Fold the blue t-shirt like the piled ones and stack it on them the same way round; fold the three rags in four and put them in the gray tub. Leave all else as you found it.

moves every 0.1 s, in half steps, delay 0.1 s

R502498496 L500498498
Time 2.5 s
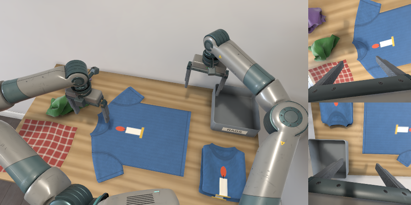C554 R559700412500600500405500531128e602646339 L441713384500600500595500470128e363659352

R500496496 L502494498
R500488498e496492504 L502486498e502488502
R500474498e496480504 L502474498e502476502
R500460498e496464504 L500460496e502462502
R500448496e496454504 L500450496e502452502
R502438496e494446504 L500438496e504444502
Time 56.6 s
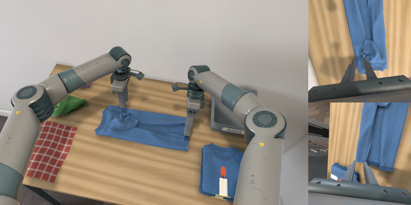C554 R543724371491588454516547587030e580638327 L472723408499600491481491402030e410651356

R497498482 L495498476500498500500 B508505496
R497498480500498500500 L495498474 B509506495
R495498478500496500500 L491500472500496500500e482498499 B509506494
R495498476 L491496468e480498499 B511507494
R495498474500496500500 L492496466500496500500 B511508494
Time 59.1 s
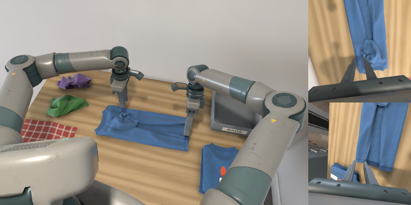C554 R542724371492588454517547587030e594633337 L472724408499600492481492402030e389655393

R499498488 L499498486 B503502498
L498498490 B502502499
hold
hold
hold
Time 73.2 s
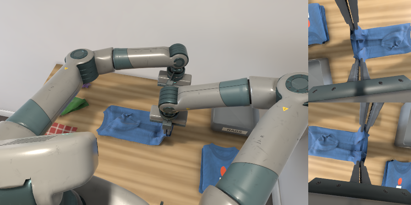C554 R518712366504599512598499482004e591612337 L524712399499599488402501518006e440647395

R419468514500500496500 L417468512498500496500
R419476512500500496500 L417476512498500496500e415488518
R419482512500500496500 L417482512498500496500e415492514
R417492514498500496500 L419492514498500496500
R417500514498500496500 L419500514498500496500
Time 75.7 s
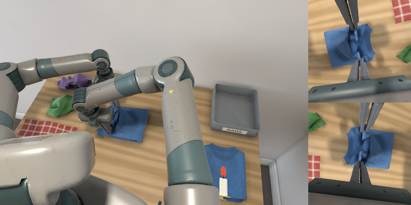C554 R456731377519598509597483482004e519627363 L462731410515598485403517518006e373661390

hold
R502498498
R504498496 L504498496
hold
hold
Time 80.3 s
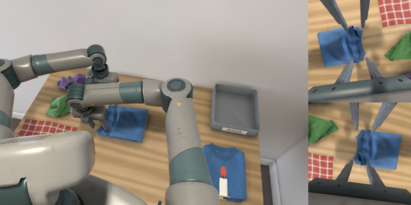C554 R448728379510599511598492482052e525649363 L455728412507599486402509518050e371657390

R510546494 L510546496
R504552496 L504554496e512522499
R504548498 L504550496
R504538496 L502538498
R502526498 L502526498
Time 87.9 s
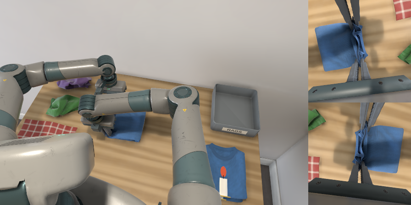C554 R454740377511599511598492482009e530656361 L461740411507599486402509518009e378663391

R508476496 L506476496
R508464496 L506464496
R510456494 L508454496502500502500
R512450495500500502500 L512448495
R516444495500500504500 L518444493502500504500
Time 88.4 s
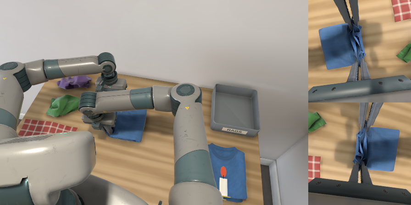C554 R456735377511599511598491482008e532653362 L462735411506599486402509518008e378661391

R522440493500500504500 L524442493
R528436491500500504500 L530436493500500504500
R530436491 L530436491500500504500
R522454493500500502500 L522452493
R512474495
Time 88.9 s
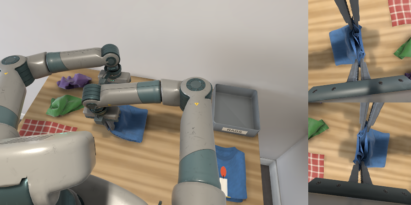C554 R460723376508599511598494482008e539646362 L467723410504599487402506518008e383656394

hold
hold
hold
hold
hold
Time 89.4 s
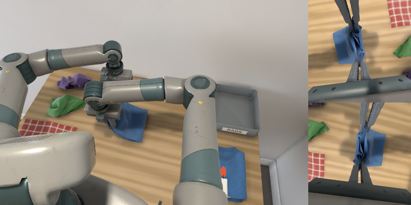C554 R462720376508599511598494482008e541644362 L468720409503599486402506518008e384654395

hold
R502500496 L502498496
hold
hold
hold
R502498498
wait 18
R514468495502498502500 L516468495502498502500
R526438491502498504500 L531438489e535464514
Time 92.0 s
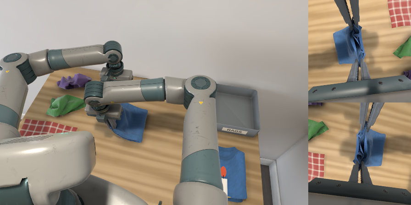C554 R462720376508599511598494482008e541644362 L468720409503599487402506518008e384654395

R539416488502496504500 L545414486502496504500
R543412486500496504500 L545412484502496506500
R543418484500496504500 L543418484
R545424486500496504500 L537424486500496504500
R547434482500496504500 L535432488500496504500
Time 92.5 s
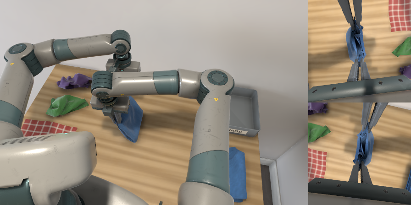C554 R470704374504599512599498485008e550636360 L477704407501599488401503516008e392646398

R549440480500494504500 L533438487502494504500
R551448478500484502500 L529446485502484504500
R553452476500474502500 L527452481500474502500
R555456472500466500500 L521458477500466502500
R557460471498464500500 L517460473500464500500
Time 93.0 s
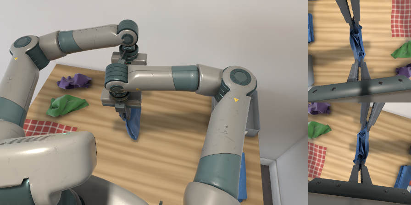C554 R480693371501599512600500495008e562629356 L483693405500599488400500505008e400639399

R559464469498462500500e572478463 L514464467500462500500
R561468469498462500500 L512468464500462500500
R561474471500462500500 L512474464500462500500e500482502
R559480473500462500500 L512480462500462500500
R557486475500462500500 L512486462500462500500
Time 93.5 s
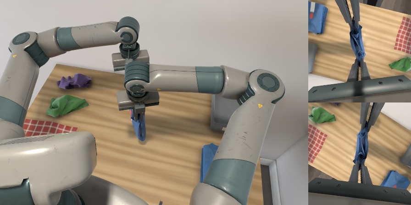C554 R493686365497599512598500522008e577625349 L486686398503599488402500478008e401636399

R555490476498462498500 L512490462500462500500
R553494478498462498500 L512492462500462500500
R553494480500462498500 L512492462500462500500
R551494480500462500500 L514494461500462500500
R551494480500460500500 L514494459500462500500
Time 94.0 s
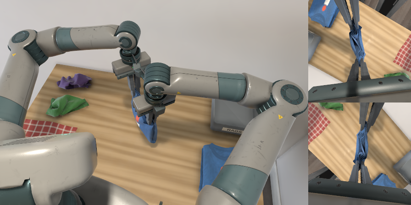C554 R504685361495599511588500548008e590626341 L488685391506599490412500452008e401634399

R549496480500460500500 L512496456500462500500
R549498482500462500500 L510496456498462500500
R547498484500462500500 L510496456498462500500
R543498486500464500500 L510496456498464500500
R531498489500474500500 L505498468500474500500
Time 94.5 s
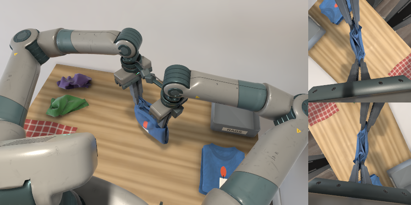C554 R515684358491599509571500570008e600628332 L491684382508599491429500430008e403633400

hold
hold
R498498500500498498500
L498498498
hold
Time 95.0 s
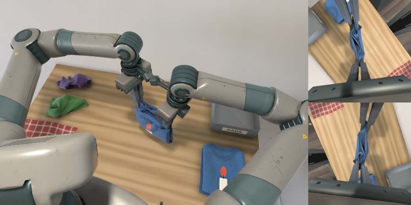C554 R518684358491599508565500576008e604629328 L492684380509599492435500424008e404632400

hold
hold
R496498498 L496498498
hold
hold
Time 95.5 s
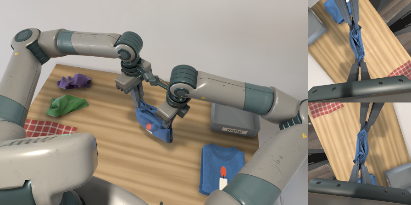C554 R518684358491599508565500576008e604629328 L492684380509599492435500424008e404632400

L498498498500498500500
hold
hold
hold
B500498498
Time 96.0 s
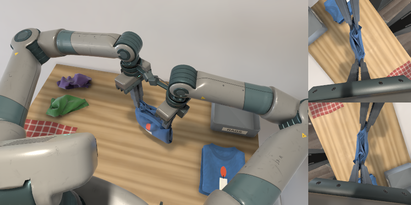C554 R517684358491599508565500576008e603629329 L492684379509599492435500424008e403632400

B497489486
B493476468
B489463452
B487456443
B487456443
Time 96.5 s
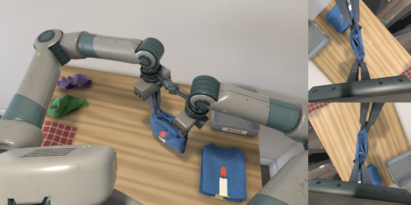C554 R536684345493599508572500569008e616629311 L513684370509599491428500431008e423632399

B490464453
B494478470
R484496509
L485500511
hold
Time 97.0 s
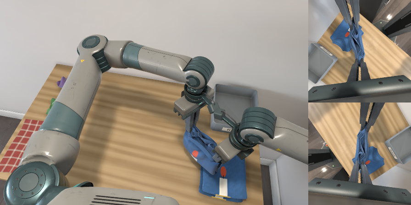C554 R558684327493599510580500560008e635629281 L538684354507599491420500440008e456632394

hold
hold
hold
hold
hold
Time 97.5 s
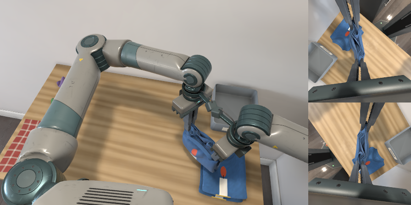C554 R558684327493599510580500560008e635629281 L538684354507599490420500440008e456632394

hold
hold
hold
hold
hold
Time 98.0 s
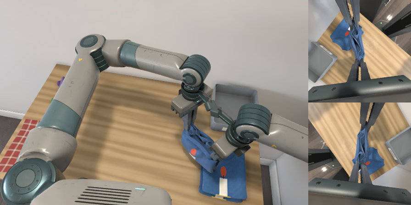C554 R558684328493599510580500560008e635629281 L537684355507599490420500440008e456632394

hold
hold
hold
hold
hold
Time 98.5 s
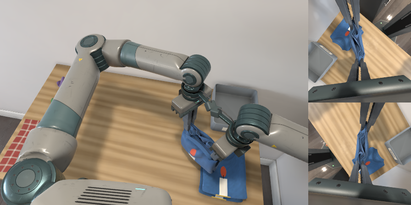C554 R558684328493599510580500560008e635629281 L537684355507599490420500440008e456632394

hold
hold
hold
hold
hold
